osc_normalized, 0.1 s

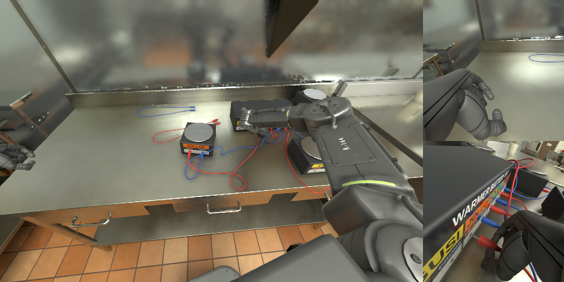R 613 -458 20, 39 -9 -92, -23 -97 -1, 3, tips 16 27 90, 15 48 92, 5 37 54, -8 36 48, -18 34 44. L 563 362 208, 20 -51 -84, -94 -34 -2, 10, tips 15 -24 90, 14 -56 92, 5 -36 62, -9 -34 55, -18 -33 50. Base. Head -20 45. Camera 131 -27 563, 66 -24 -71, -34 -94 0

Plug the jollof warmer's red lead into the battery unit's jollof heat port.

[0.000, 0.000, 0.000, 0.000, 0.000, 0.000, 0.99, 0.000, 0.000, 0.000, 0.000, 0.000, 0.000, 0.000, 0.000, 0.000, 0.000, 0.000, 0.000, 0.000, 0.000, 0.000, 0.000, 0.000, 0.000, 0.000, 0.000, 0.000, 0.75, 0.000, 0.000, 0.000, 0.000, 0.000, 0.000, 0.000, 0.000, 0.000, 0.000, 0.000, 0.000, 0.000, 0.000, 0.000, 0.000, 0.000, 0.000, 0.000, 0.000]
